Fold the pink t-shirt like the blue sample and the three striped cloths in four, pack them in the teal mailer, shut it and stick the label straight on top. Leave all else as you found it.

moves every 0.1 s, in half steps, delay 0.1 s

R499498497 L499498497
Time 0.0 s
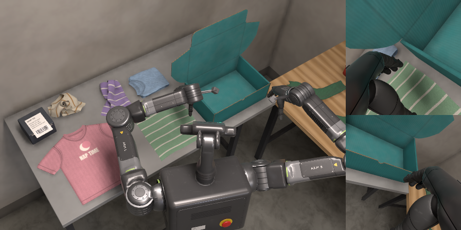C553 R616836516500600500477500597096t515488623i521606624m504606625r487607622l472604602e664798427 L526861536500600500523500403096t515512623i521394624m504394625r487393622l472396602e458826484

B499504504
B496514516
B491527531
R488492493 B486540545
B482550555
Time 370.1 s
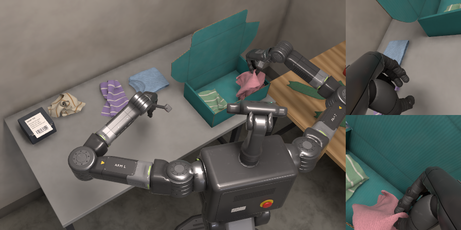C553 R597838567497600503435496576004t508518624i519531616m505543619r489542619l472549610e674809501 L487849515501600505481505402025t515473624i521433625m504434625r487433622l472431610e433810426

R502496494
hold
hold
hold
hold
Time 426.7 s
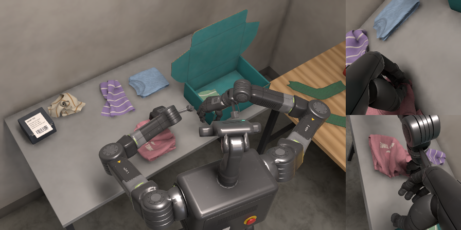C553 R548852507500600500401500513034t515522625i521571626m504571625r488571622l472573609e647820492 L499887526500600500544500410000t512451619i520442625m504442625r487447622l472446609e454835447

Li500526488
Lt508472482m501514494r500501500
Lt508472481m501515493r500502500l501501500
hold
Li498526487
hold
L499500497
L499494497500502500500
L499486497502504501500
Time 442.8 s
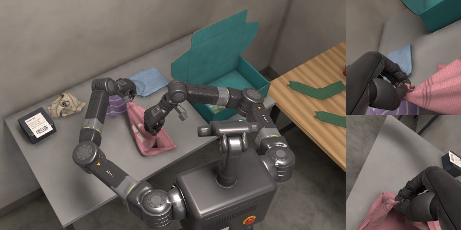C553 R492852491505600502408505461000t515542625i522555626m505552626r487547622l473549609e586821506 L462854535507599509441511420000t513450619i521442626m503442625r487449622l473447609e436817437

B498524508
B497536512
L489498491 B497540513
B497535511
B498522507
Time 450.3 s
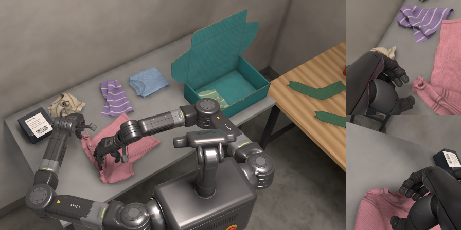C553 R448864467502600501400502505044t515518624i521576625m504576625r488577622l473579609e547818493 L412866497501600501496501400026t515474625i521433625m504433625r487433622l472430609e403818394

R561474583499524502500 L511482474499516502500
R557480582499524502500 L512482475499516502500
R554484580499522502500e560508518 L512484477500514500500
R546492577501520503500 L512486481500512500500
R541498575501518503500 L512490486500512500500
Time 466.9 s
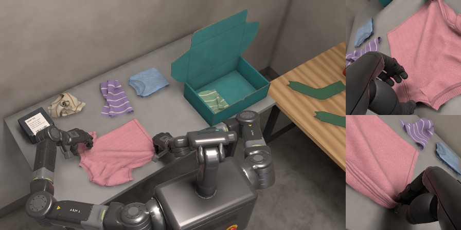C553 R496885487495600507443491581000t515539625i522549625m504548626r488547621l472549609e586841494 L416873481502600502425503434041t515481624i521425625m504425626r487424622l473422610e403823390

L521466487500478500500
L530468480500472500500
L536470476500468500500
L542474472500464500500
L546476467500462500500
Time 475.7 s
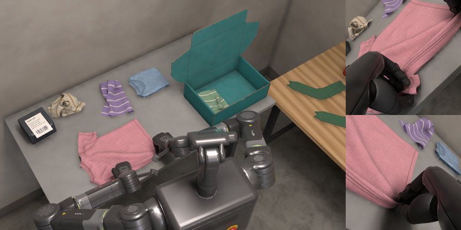C553 R496885487495600507443491581000t515540625i522550625m504548626r488547621l472549609e586841494 L464887454498600506536506407012t515469625i521442626m504442625r487443622l472437610e407837385

Lt500494500i500507500m500505501r500505500l500506499
Lt500494500i500507499m500505500r500506500l500506499
Lt500494500i500507499m500506500r500506500l500506500
Lt500493499m500506499r500505500
Lt500493499i500502499m500501500l500505500
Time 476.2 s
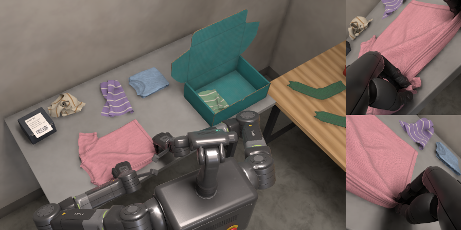C553 R496885487495600507443491581000t515540625i522550625m504548626r488547621l472549609e586841494 L464887454498600506536506407000t515464626i521450625m504451626r487452622l472447609e407837385

Lt502479492i499510496m501504497
Lt505463482i498519491m501508495
Lt507453470i497527486m501513493
hold
hold
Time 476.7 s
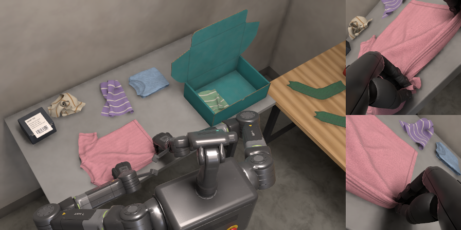C553 R496885487495600507443491581000t515540625i522550625m504548626r488547621l472549609e586841494 L464887454498600506536506407000t514460624i521449626m505451625r487453622l472451609e407837385

Li496527485
Lt508455471i496528485
hold
hold
Lm500513493
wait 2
Lt508455471
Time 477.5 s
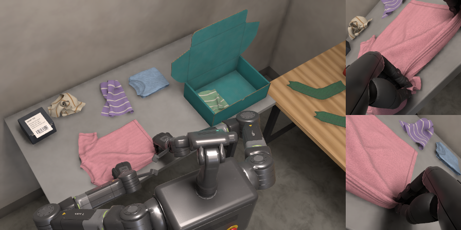C553 R496885487495600507443491581000t515540625i522550625m504548626r488547621l472549609e586841494 L464887454498600506536506407000t514459624i522450626m503452624r487453622l472451609e407837385

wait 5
L501502498
R500496500 L499496497
R499494502498498499500 L496488498
R499490502496498498500 L494478500i496528484
R498488504494498498500 L490468503498500499500t508455471
R498486506495498496500 L488462504
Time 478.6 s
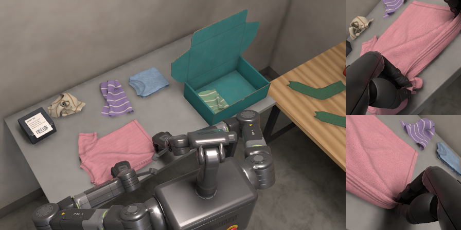C553 R496884488496600504442494581000t515540625i522550625m504548626r488547621l472549609e586840494 L462883454499600504536504407000t514459624i522449626m503452625r487453622l472451609e406835385

R497488507493498495500 L483462504496500500500
R495488507492498493500 L478462506494498498500
R494488509490498492500 L473466508493498497500
R494488509490498492500 L469468513491498496500
R494490510488498493500e488480508 L466472514489498495500
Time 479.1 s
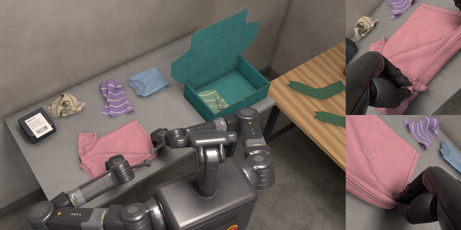C553 R494881490503600497440504580000t515540625i522550625m504548626r488547621l472549609e584837496 L456875456501600498537498407000t514458624i522449626m503452625r487453622l472451609e403828384

R494492510488498493500 L463474515489496495500
R495490511490500492500 L466480514491496496500t508456472
R495492507491500494500 L473486513491498496500
R498494506493500495500 L481490510
L490494504496498498500
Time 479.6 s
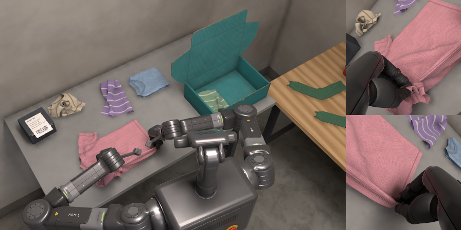C553 R493880491508599489440513579000t515540624i522550626m504548626r488547621l472549609e581834497 L449871459504600491539490408000t514458624i522449626m503452625r487453622l472451609e402824383

R502498501 L495496502
hold
hold
hold
hold
hold
hold
hold
Lm503513492
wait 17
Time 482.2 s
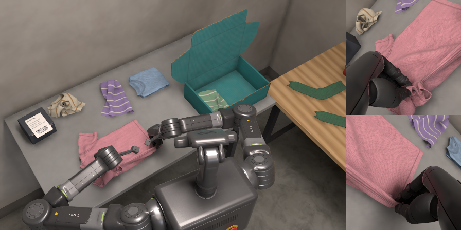C553 R493880492508599489440513579000t515540624i522550626m504548626r488547621l472549609e581834497 L448871460504599491540490409000t513457624i522449626m503451626r487453622l472451609e402824383

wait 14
R502498501498500499500 L500498500
R499498502 L496498505498500499500
R498498506497500497500 L487498510496500498500
R497498507495500496500 L482500517494500498500e501490509
R494500510493500495500 L476504522491500496500
R493502512493500495500 L470508527489500495500
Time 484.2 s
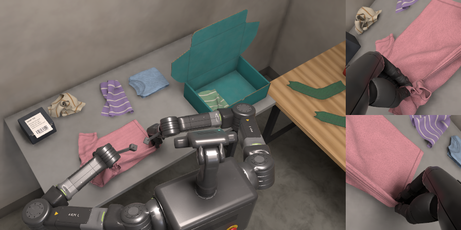C553 R492880493511598486441518578000t515540624i522550626m504548626r488547621l472549609e579833497 L445872463506599487539485409000t513457624i522449626m503451626r487453622l472451609e402822384

R492504514491500494500 L469512528487500495500
R492502514490500494500 L468514530487500495500
R492504514490500492500 L468516530487500495500
R493508512490500492500 L469520528487500495500
R493510512492500493500 L472524525487500495500
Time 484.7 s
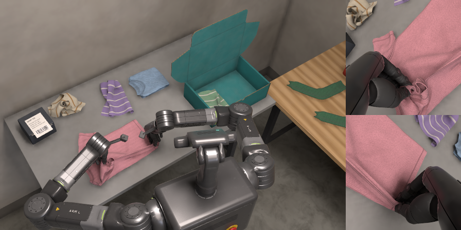C553 R489882496517596478442528577000t515540624i522550626m504548626r488547621l472549609e575832497 L437876470511596475538473412000t514457624i522449626m503450626r487453622l472451609e403823390

R493510512491500494500 L477526525489500495500
R495510511493500495500 L482526518492500499500
R497510507 L486522514494500500500
R500506506499500497500 L491516507
R501504503 L496508505
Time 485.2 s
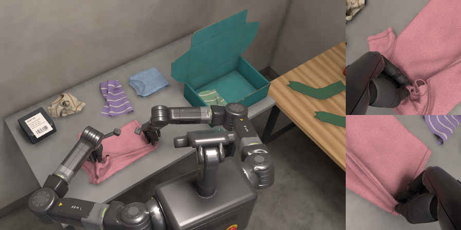C553 R488884498520594473443534575000t515540624i522550626m504548626r488547621l472549609e572833497 L432882474514594469537466414000t514457624i522449626m503450626r487453622l472451609e405825395

hold
hold
L501498498m502515491
hold
hold
hold
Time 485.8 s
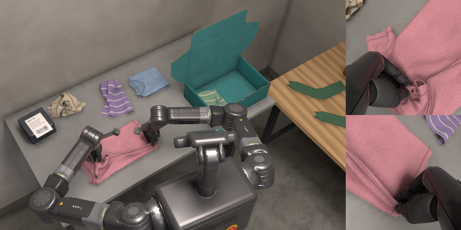C553 R488885498521594473443534575000t515541624i522550626m504548626r488547621l472549609e571833497 L432883475513594469537466414000t514457624i522449626m504450627r487453622l472451609e405826395

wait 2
R499498508498500499500 L497498501498500499500
R494500515 L494500504
R490500520498500499500 L491500505498500499500
R491500518498500499500 L491502505
R495498511
hold
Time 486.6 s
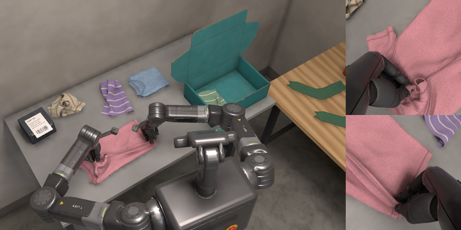C553 R485885502521593471444536574000t515541624i522550626m504548626r488547621l472549609e569833496 L430883476514594468537465414000t514457624i522449626m504450627r487453622l472451609e405826396

hold
hold
R504498502t506540476i496476488m501489493r500502501l500502501 Lt507461477i496526487m501513492r500498500l500498500
R501498503t502521489i498491495m500501496r499509501l498507501 L500498500t504481490i498510495m500501496r500492500l498493501
R500498504502500501500t500496498i499511500m500514499r500514501l499517501 L498498504t502507499i499490500m500487500r499485500l499484501
R500498504t499486500i499516500m500514500r500516501l500518500 L496496505t502516501i499486500m501486500r500483500l501483500
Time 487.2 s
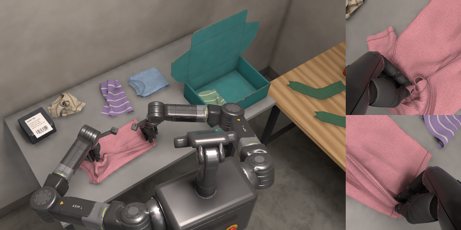C553 R485885502521593471444536574000t515541624i521553626m504551625r487552622l471553610e568832496 L430884476514594468537465414000t513457623i522447626m503447626r487448622l471446610e405826396

R500498506t500482501i500516499m500516500r501509499l501512499 L496496505502500501500t502519501i499483499m501486499
R498496506502500501500t500487501i500509499m500509500r500507499l501505499 L498496504t500513501i500490499m501494499r501493500l501494499
R498496504t500496501i500502500m500504500 L501498503t500504500i500498499
Rm500500501 L501498503i500502500r500499500l500499500
R502498501501500503500i500498500
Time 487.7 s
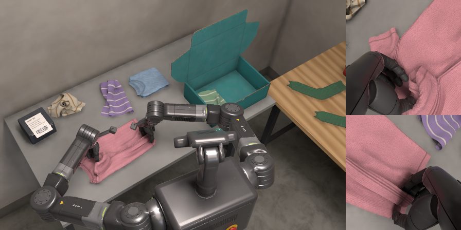C553 R484885504521594472444535575027t515526624i521568625m504568625r488567621l472569609e568832496 L429884477514594468537465414026t515474624i521433625m504433625r488432622l472431609e406826396

Rt500501500i500499500m500499500
hold
hold
R501492498502500501500t500495500i500505500m500505500r500506500l500506500 L503492499503500503500t500506500i500494500m500494500r500494500l500494500
R500486500504500502500t500494500i500506500m500506500l500507500 L501484498505500504500
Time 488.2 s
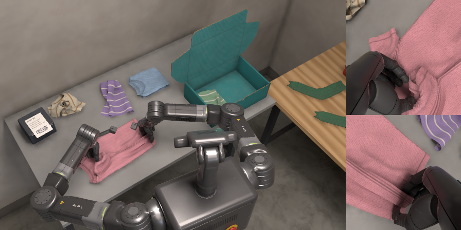C553 R484884504520594473443533575031t515524625i521570625m504570625r487571622l472572609e568832496 L429883477513594469538467414032t515476624i521430625m504430625r487429622l472427609e406826396

R499474502509500506500 L497472501509500504500
R500464506511500509500 L496462505513500505500
R496454509513500512500 L494454509517502507500e491480485
R493452512514500512500 L493452512517502507500
R491454516514500512500e505476509 L489456515517504507500
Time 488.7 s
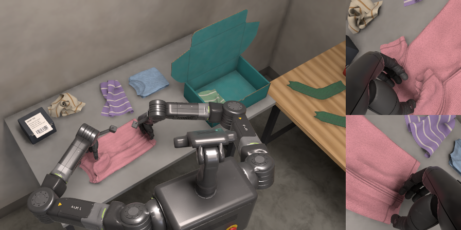C553 R482876506514597482441523578037t515521624i521573625m504573625r487573622l472576609e570829498 L427875479509597479538477410037t515479624i521427625m504427625r487427622l472425609e404822393

R489460517513500510500 L489462517514504508500
R492470514509500506500 L490470513510504506500
R494482509505500504500 L496480509507504503500
L498490504
hold
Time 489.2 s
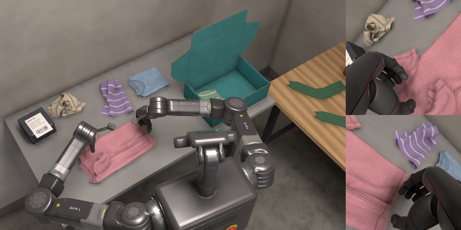C553 R480871510509599489440514579037t515521624i521573625m504573625r487573622l472576609e570826499 L425869483505599487536486408037t515479624i521427625m504427625r487427622l472425609e403821392

R503496499
hold
hold
R499498502502500501500t500497500i500503500m500503500r500503500l500502500 L501498503t500503500i500497500m500497500r500497500l500497500
R495498507 L499498508502502501500
R490500513502502501500t500498500i500502500l500502500 L492498519504504502500m500498500
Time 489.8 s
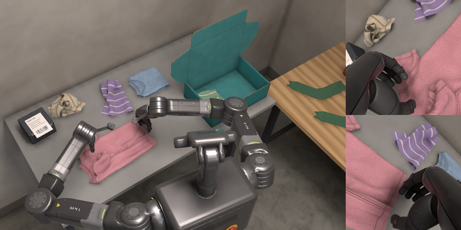C553 R480870510508599489440514579042t515519624i521575625m504575625r487575622l472577609e570826499 L424869483505599487535486407042t515481624i521425625m504425625r487424622l472423609e403821392

R485500520501504503500 L486500529504506502500
R480502528503506503500 L482502540506508502500
R475504535505508504500 L478504547507510503500
R470506537505508504500 L476508553507512503500
R469510539505508504500 L474512554507512503500
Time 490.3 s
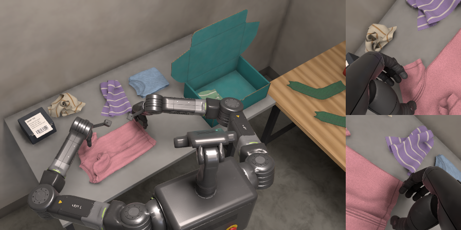C553 R473872518505599491445510583043t515518624i521576625m504576625r487576622l472578609e564826497 L419871495502600492527491404043t515482624i521425625m504424625r487424622l472422609e405822398

R470516537507506505500 L474520554507510503500
R470524535507506505500 L474528552507508503500
R475532531506506502500 L479534546506508502500
R479536526504504502500 L485536537506506502500e516512530
R486536518 L489536526
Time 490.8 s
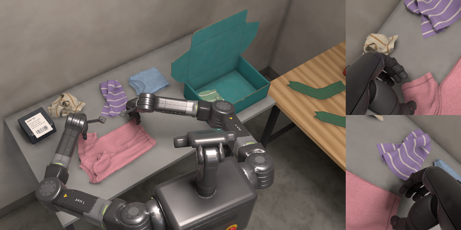C553 R466878526504600495448506585043t515518624i521576625m504576625r487576622l472578609e556829494 L413878506501600496521496402043t515482624i521424625m504424625r487424622l472422609e409826406

R491530511 L494532515
R496522505 L500524506
R499514502 L502514501
R503508499 L502504501
hold
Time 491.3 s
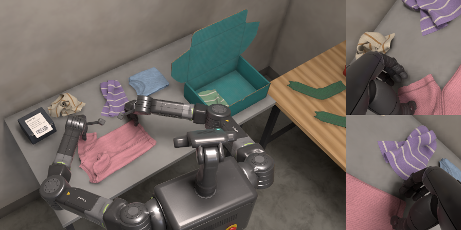C553 R465884528503600495448506585043t515518624i521576625m504576625r487576622l472578609e554831493 L412884508501600497521497402043t515482624i521424625m504424625r487424622l472422609e411828408

R503498499
L503498499
hold
R503500499 L504502500
R502508501 L506508500
R501514503 L510514502
R501518503 L511516500
